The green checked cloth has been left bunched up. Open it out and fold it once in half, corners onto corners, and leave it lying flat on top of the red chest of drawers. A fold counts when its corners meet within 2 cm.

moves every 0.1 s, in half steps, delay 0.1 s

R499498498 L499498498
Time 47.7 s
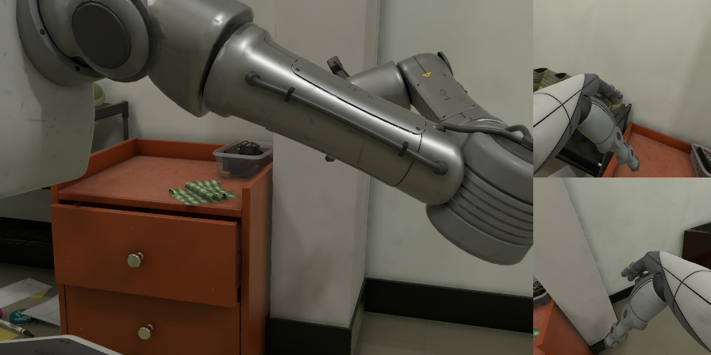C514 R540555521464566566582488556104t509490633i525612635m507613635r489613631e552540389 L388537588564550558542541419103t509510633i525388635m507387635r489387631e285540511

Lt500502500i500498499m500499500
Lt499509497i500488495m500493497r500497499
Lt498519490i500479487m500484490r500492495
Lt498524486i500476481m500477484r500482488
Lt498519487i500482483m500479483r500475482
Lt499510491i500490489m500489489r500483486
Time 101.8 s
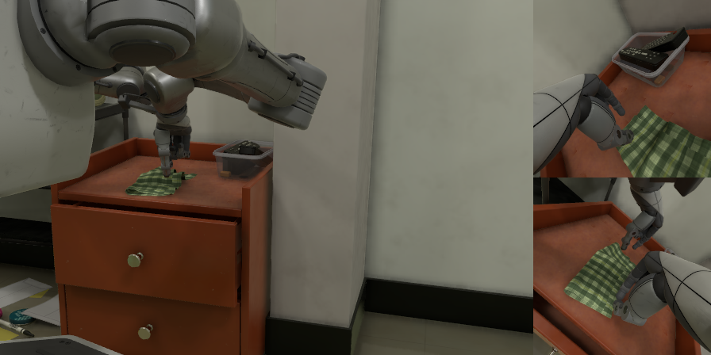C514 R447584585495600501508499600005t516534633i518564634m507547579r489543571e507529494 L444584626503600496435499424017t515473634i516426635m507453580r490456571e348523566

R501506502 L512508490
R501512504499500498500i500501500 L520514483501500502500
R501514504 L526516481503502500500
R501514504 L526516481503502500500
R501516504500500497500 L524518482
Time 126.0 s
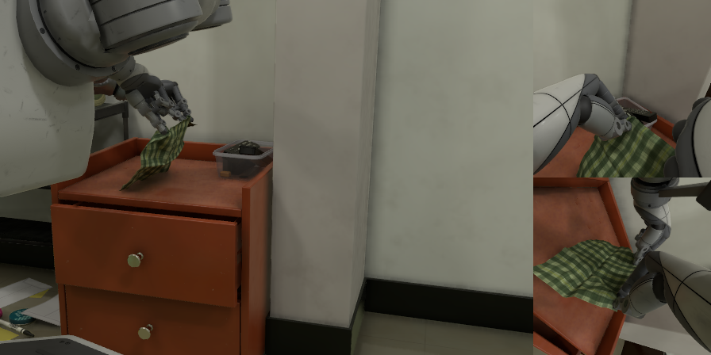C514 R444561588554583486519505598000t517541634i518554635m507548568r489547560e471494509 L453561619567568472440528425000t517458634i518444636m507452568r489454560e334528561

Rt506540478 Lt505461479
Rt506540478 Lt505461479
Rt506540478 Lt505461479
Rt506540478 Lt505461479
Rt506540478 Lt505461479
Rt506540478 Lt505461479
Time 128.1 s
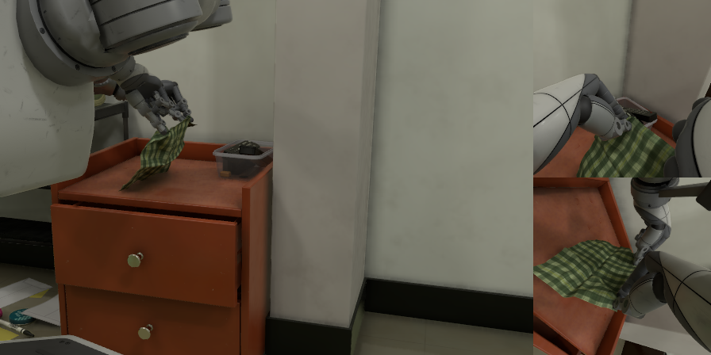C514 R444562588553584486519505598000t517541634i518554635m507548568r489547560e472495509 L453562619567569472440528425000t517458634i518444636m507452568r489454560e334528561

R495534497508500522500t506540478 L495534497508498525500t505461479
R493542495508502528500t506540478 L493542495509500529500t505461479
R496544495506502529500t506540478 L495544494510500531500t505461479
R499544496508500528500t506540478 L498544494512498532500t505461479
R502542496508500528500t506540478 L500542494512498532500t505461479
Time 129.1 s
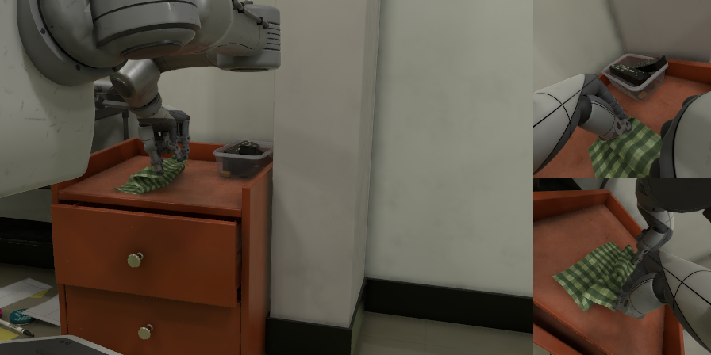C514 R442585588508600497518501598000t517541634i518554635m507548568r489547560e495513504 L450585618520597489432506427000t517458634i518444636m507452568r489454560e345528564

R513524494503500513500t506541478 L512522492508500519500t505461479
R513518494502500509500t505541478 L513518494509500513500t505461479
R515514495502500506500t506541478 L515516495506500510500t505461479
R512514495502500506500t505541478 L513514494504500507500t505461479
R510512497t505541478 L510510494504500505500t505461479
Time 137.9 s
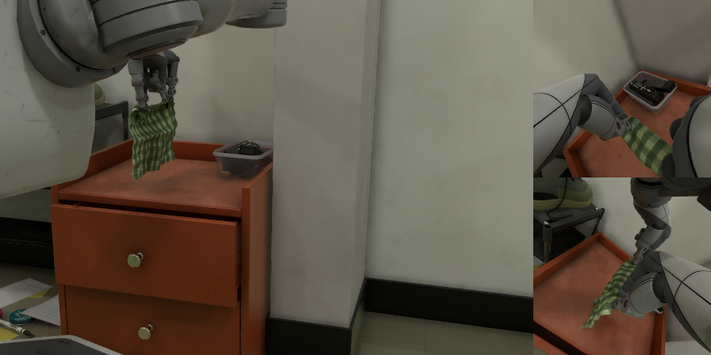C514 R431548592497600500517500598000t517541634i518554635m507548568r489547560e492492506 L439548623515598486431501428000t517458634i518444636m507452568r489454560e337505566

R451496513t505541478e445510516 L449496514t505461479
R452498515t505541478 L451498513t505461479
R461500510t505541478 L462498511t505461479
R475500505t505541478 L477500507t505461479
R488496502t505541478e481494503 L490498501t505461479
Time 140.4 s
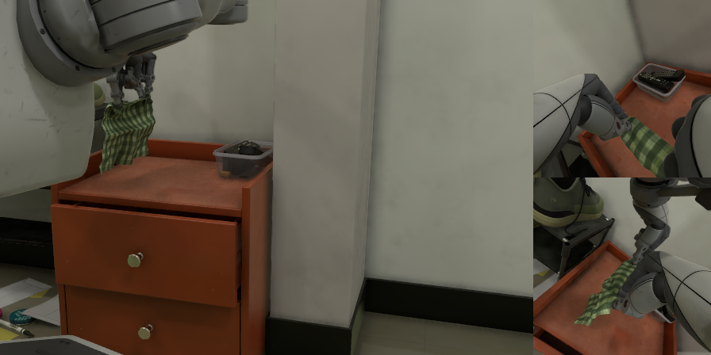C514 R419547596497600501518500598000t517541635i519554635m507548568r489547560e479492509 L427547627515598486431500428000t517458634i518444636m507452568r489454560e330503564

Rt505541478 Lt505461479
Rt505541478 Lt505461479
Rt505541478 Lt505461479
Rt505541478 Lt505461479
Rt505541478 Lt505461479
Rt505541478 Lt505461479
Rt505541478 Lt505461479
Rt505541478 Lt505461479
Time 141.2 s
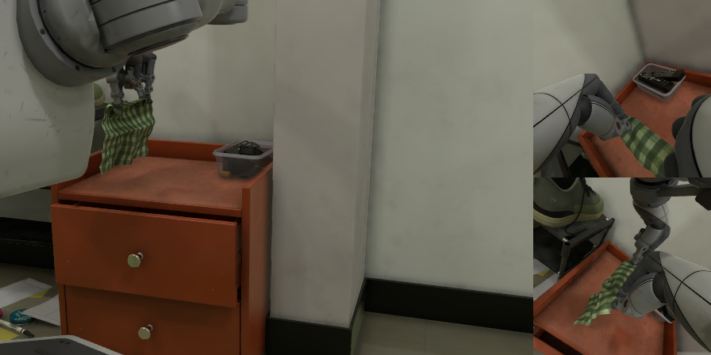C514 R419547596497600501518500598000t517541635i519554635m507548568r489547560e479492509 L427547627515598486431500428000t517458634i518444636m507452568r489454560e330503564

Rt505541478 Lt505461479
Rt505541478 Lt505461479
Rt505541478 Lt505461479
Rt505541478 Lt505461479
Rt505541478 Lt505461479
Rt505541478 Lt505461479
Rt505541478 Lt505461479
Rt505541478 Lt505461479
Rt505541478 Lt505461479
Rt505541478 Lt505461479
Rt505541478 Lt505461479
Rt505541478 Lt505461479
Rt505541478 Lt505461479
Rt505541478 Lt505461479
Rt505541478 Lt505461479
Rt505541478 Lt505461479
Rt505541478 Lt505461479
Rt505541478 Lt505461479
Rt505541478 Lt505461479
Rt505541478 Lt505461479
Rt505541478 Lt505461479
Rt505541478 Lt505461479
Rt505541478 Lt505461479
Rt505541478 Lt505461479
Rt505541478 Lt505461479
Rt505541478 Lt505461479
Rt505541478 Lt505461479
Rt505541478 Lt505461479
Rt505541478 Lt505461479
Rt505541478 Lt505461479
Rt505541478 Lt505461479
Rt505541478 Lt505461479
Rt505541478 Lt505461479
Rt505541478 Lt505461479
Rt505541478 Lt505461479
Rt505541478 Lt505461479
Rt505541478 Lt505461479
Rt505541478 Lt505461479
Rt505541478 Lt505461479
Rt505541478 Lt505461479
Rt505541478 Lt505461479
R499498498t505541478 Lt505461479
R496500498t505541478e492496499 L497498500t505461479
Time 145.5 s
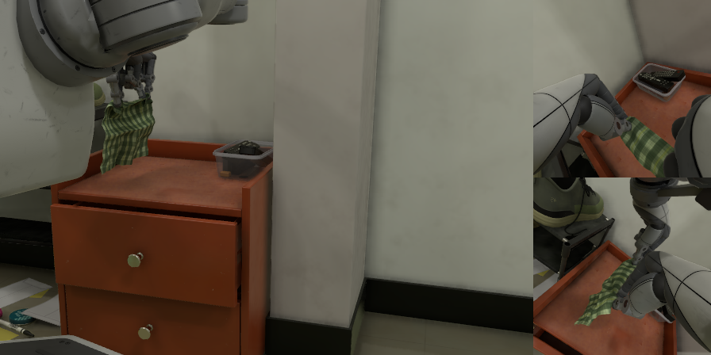C514 R419547596497600501518500598000t517541635i519554635m507548568r489547560e479492509 L427547627515598486431500428000t517458634i518444636m507452568r489454560e330503564

R489502499t505541478e483496501 L489502499503498503500t505461479
R482506500t505541478e474498504 L482504500504498505500t505461479
R476508500t505541478e469496503 L477508501504500505500t505461479
R474510501t505541478e464490501 L477510501507500505500t505461479
R480514501t505541478e470498502 L482514500t505461479
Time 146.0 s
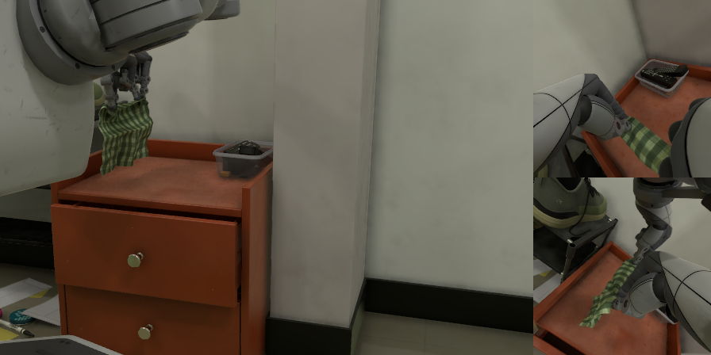C514 R415550597497600501518500598000t517541634i519554635m507548568r489547560e473489509 L423550628512599489432500427000t517458634i518444636m507452568r489454560e327503562

R489516499t505541478e482504500 L489516499503500503500t505461479
R502520496501502502500t505541478e493502501 L500522497t505461479
R510522494t505541478e503504500 L510524494t505461479
R519522492t505541478 L519522492t505461479
R526524488t505541478 L525522489t505461479e515512505
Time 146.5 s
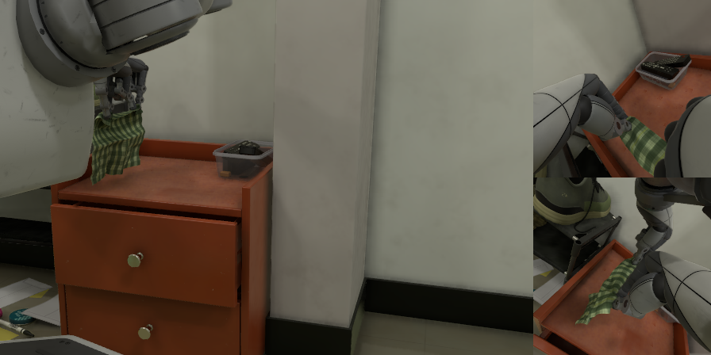C514 R414556596496600501518499598000t517541634i519554635m507548568r489547560e473489509 L422555627511599491432500427000t517458634i518444636m507452568r489454560e328506562

R529524488t505541478 L529524488t505461479
R529524488t505541478 L531522490t505461479
R531524490t505541478 L529524491t505461479
R531526490t505541478 L529526488500498500500t505461479
R529528488t505541478 L529528488502496499500t505461479
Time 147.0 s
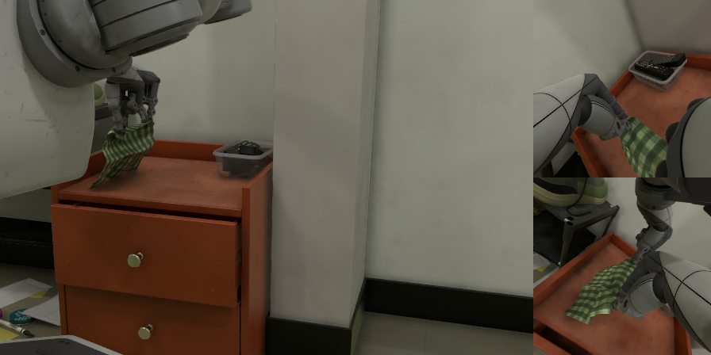C514 R422563594496600501518499598000t517541634i519554635m507548568r489547560e481491508 L430563625510599491432500427000t517458634i518444636m507452568r489454560e333511564

R529528488t505541478e529530497 L532528488502496499500t505461479
R531528490t505541478 L531528490500496500500t505461479
R531530490t505541478 L531528490t505461479
R529530488t505541478 L529530488500496500500t505461479
R532528488t505541478 L531528490t505461479
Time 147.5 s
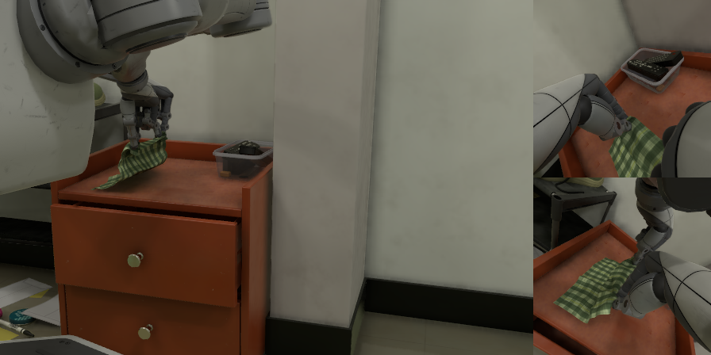C514 R430572591496600501518499598000t517541634i519554635m507548568r489547560e489497507 L439571622511599491434500425000t517458634i518444636m507452568r489454560e339517565

R529526488t505541478 L532528488502496499500t505461479
R531528490t505541478 L529530488t505461479
R531530490t505541478 L528530489501496502500t505461479
R529528488t505541478 L531528490501496502500t505461479
R528528489t505541478 L528526489503496500500t505461479
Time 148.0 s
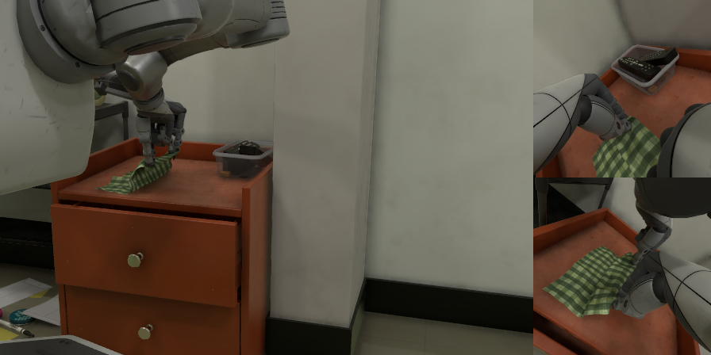C514 R439580589496600501518499598000t517541634i519554635m507548568r489547560e496501505 L447580620511599491437500422000t517458634i518444636m507452568r489454560e346525565

R525528489t505541478 L525526489503494500500t505461479
R525528489t505541478 L526528491501494502500t505461479
R526528491t505541478 L525528492501494502500t505461479
R525526492t505541478 L523526491501494502500t505461479
R521522490t505541478 L521524490501494502500t505461479
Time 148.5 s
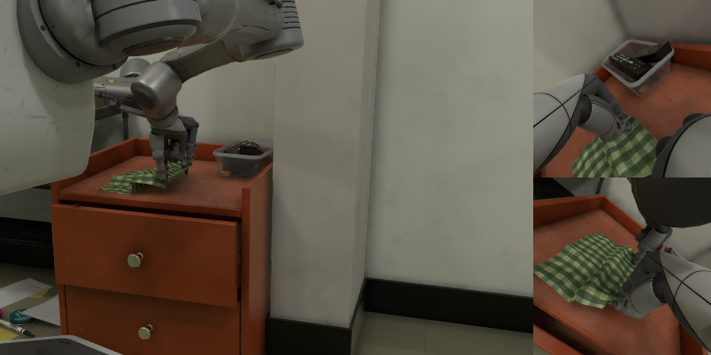C514 R446589587496600501518499598000t517541635i519554635m507548568r489547560e500505503 L454588618510599493441501419000t517458634i518444636m507452568r489454560e353532564

R516520491t505541478 L518518493t505461479
R515516493t505541478 L515514493501496502500t505461479
R510510494t505541478 L510512494t505461479
R506508495t505541478 L506510495t505461479
R502506496t505541478 L502504496503500500500t505461479
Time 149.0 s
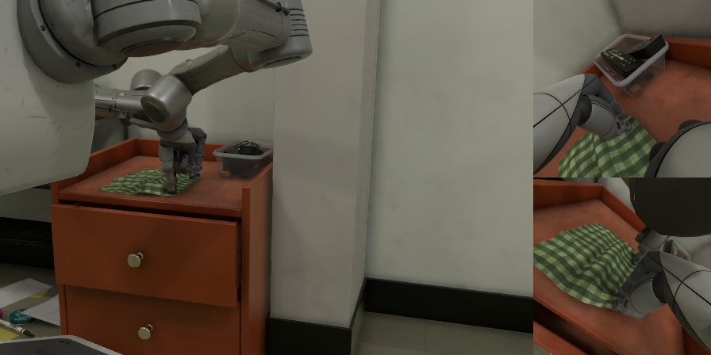C514 R450594585496600501518499598000t517541635i519554635m507548568r489547560e503507502 L458594616510599494444500417000t517458634i518444636m507452568r489454560e357535563

Rt505541478 L500500497t505461479
Rt505541478 Lt505461479
Rt505541478 Lt505461479
Rt505541478 Lt505461479
Rt505541478 Lt505461479
Rt505541478 Lt505461479
Rt505541478 Lt505461479
Rt505541478 Lt505461479
Rt505541478 Lt505461479
Rt505541478 Lt505461479
Rt505541478 Lt505461479
Rt505541478 Lt505461479
Rt505541478 Lt505461479
Rt505541478 Lt505461479
Rt505541478 Lt505461479
Rt505541478 Lt505461479
Rt505541478 Lt505461479
Rt505541478 Lt505461479
Rt505538480i507464478 Lt505463480i509539476r500500501
Rt502522490i503481490m500499504r500498504 L500502500t502480490i504522489m500501504r500501504
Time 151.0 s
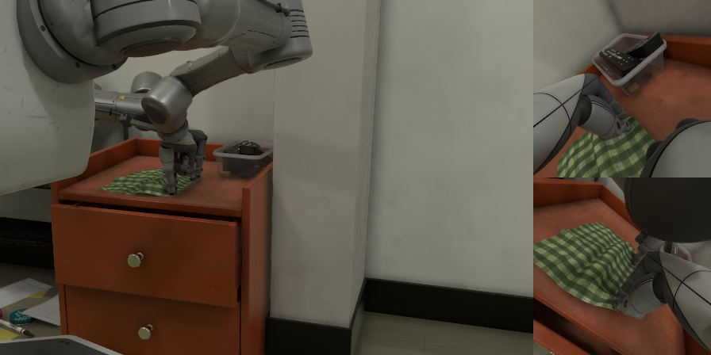C514 R450594585496600501518500598000t517541634i519554635m507548568r489547560e503507502 L458594616510599495444501417000t517458634i518444636m507452568r489454560e357536563

R499502496t499498498i499511500m500499509r500499507 L500502503t498504499i499492500m500500506r501503507
R499502493t497485500i497522500m500501508r500498509 L501502504t497516500i498480500m500502509r500501506
R498502491t497482501i497523500m500500507 L501502504t497518501i498478500m500501508r500501506
R499502490t497483501i497520500m500500502r500498504 L500502506t497518500i498479499r500501505
R498502488t498488500i498512499m500500502r500499502 L499502508t498512500i499487499
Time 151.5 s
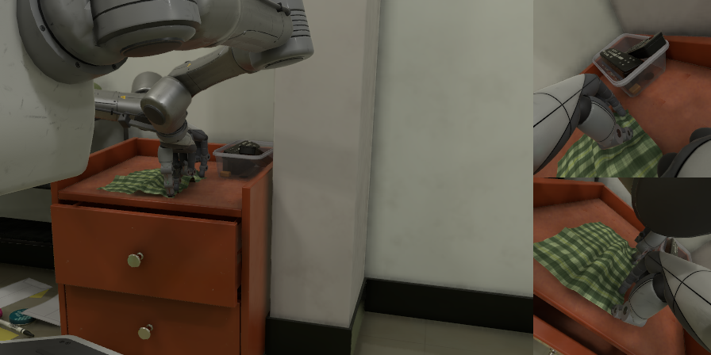C514 R449594584496600501518499598019t515527634i516578635m507548578r489544570e503507502 L458594617510599495444501417019t515474634i516423635m507454579r489456570e358536563

R498502488i499503500m500500502 L501502507t499509500i500496500
R498502488t500498500i501502501m500499502 L501502507i500504501
R497502490t501518498i502486499m500499499r500500499 L501502507t499502501i500506501
R498502491t503533491i504472493m500500496r500500497 L500502506t500500501
R499502493t505541484i506463486m500500496 L501502504500500500500t500491499i501508498r500500499
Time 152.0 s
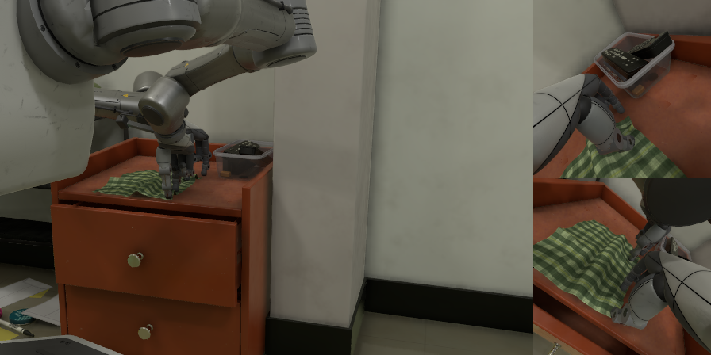C514 R449594581496600501518499598002t517539631i518568633m507547578r489543570e504507501 L459594620509599494444501417028t513482634i516422635m507453580r489457571e359535564

R499498496t502525490i503478492m500500497r500500497 L500502503t502473494i503523493m500500497r500500497
R499494496t500511497i502491498m500500497r500500497 L501498502t504459487i505534487r500500497
R499488496t499504500i501497500m500500497r500500497 L498490501t504464487i505528488m500500496r500500497
R500476497t499500501i500501501m500500497r500500497 L496476501t497517505i497479507m500500503r500500503
R500464497t498496502i499504502m500500497r500501497 L490464501i496478507m500500502e489478509
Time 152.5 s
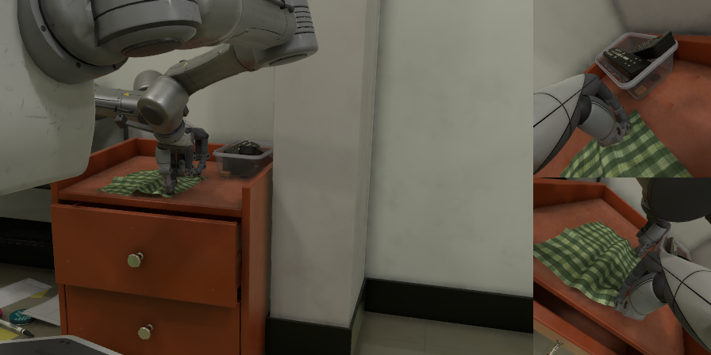C514 R449592581496600501518499598000t518546630i518563632m507547573r489543565e505505501 L458592621509599494444501417000t517458630i519443630m507454577r489457569e358534564

R500456497t498494502i499506502m500500497r500501497 L488454502m500500502
R499456498t498494502i499506502m500501498r500501498 L488454502t499505500m500499502
R500464500t498488502i499504501m500500506r500500505 L488462502
R502478499t498486502i499506501r500499506 L490478501t500501500
R500490497t498487501i499507501r500499506 L496490501
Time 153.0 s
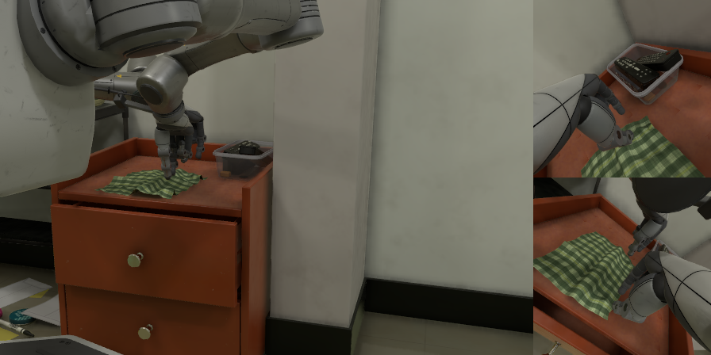C514 R449583581496600501518499598010t516532634i517571635m507547575r489544567e506499501 L455583621510599495444501417019t515474634i516424635m507453580r489457572e354528566

Rt499493500m499500502r500500505
Ri500502500m499500502r500500503
Rm500500502 L500498497
Rm500500502 L499498498
R500498500m500500502 L494498500
R501498502 L486496502
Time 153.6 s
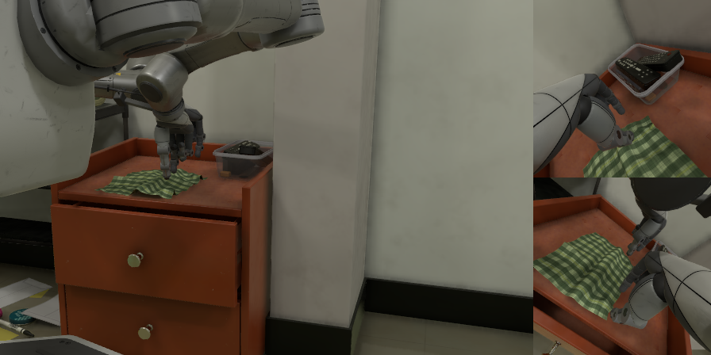C514 R449583581496600501518499598020t514526634i516576635m507547579r489543571e506499501 L455583622509599494444501417020t514475634i516424635m507453580r489457572e354528566

R503498503 L470496505500498500500
R504498505 L456498506500496500500
R504498507 L445498510500496500500
R502498509500502500500 L444496511501496502500
R504498507 L442496510500496503500
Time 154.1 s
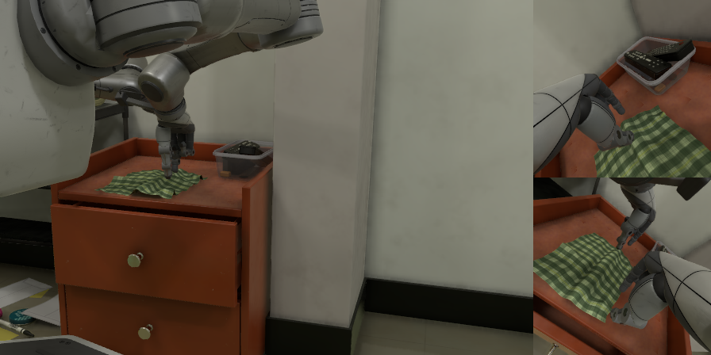C514 R449583582496600501519500598020t514525634i516576635m507547580r489543571e506499501 L444582624509599495446501416020t514475634i516424635m507453580r489457572e344526564

R505498509 L442496510498496501500e461484494
R505498512 L444498503500496500500e459484493
R504500517 L448500494501496502500e462492490
R506500526 L456502477501494504500
R507504533500502500500 L462504462502492506500
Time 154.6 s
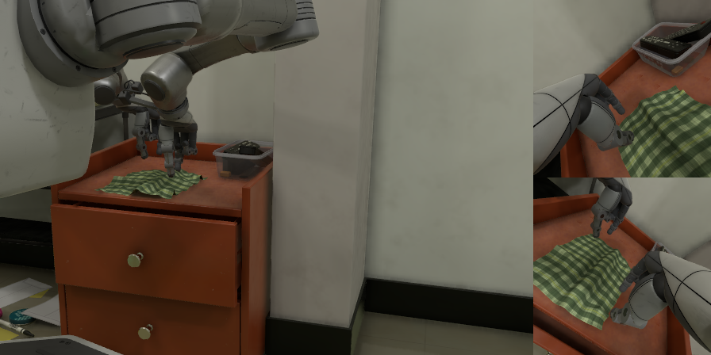C514 R451583587497600501519500598020t514525634i516576635m507547580r489543571e503501502 L429582625508600496450500413020t514475634i516424635m507453580r489457572e332523562

R511504538 L465504453502492506500
R511504538 L467504452501494504500
R510502536 L470504455501494504500
R508502530 L476504463501494504500
R507500518 L486502478
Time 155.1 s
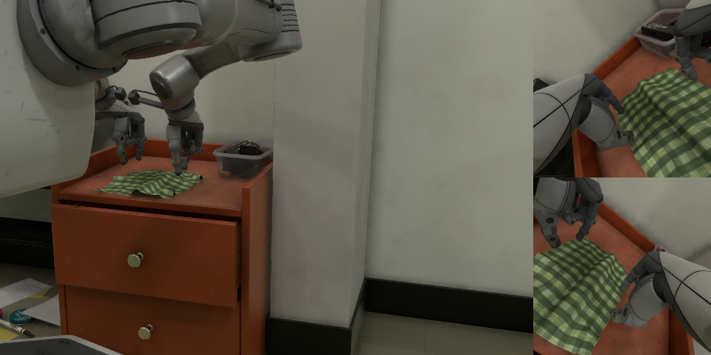C514 R453584597497600500520501598020t514525634i516576635m507547580r489543571e497506504 L419584613504600498456500410020t514475634i516424635m507453580r489457572e323524557

R502498506 L495500488500500503500
L499498496
L500498497
hold
hold
R500504497 L500502500
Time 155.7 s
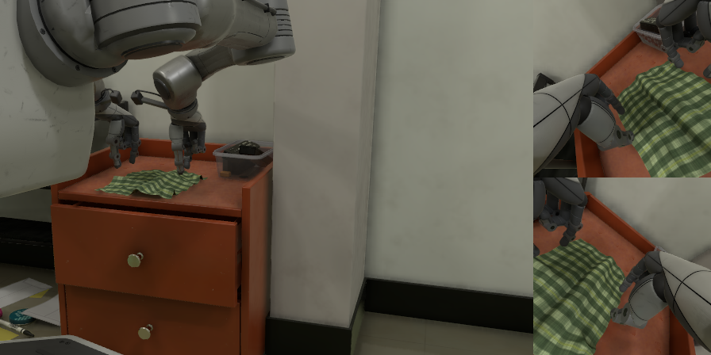C514 R454584599497600501520500598020t514525634i516576635m507547580r489543571e496506504 L418585611503600498457500410020t514475634i516424635m507453580r489457572e322523557

R500512497 L501510502500498500500
R499522496500502500500 L501520502500496500500
R499528496 L503528503
R500524497502502499500 L501526502503498500500
R500520497 L502520499
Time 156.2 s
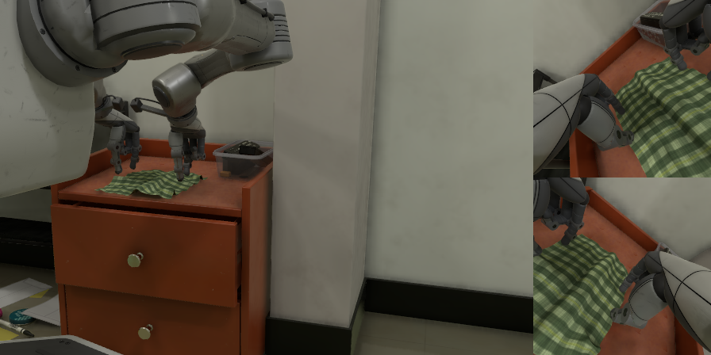C514 R454590599497600501521500598020t514525634i516576635m507547580r489543571e495510504 L418590611503600498458500409020t514475634i516424635m507453580r489457572e324528556

R497516497 L500516497
R499514498 L500514500500500500500e503504500
R502510499 L500510500
R503506497 L499504498
R505506496 L496506498
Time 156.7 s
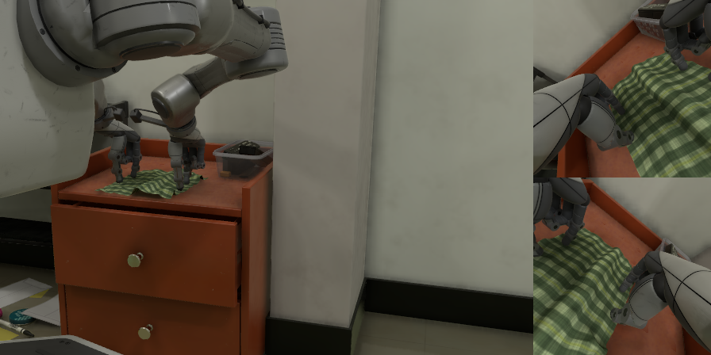C514 R453594599497600501521499598020t514525634i517576635m507547580r489543571e494512504 L418594612503600499459500409020t514475634i516424635m507453580r489457572e324529556

R507506496 L493506501
R507506496
R507506496i499500500 L494504500t500501500
Rt500499501
L497504500
